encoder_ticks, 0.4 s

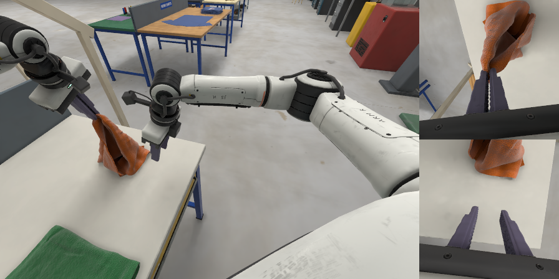R joints 81 24 -84 91 -106 76 17, 540 -31 937, 24 21 -95, 75 -66 4, 42. L joints 96 19 -90 62 -101 75 -84, 688 125 1034, 41 -4 -91, -71 62 -35, 4. Torso joints 392. Base. Head -24 46. Camera 144 -33 1362, 64 -29 -72, -41 -91 0
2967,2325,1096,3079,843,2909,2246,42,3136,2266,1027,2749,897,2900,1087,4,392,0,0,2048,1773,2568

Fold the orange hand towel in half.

2908,2330,1087,3065,803,2824,2239,46,3122,2276,1022,2764,888,2885,1095,0,392,0,0,2048,1773,2568
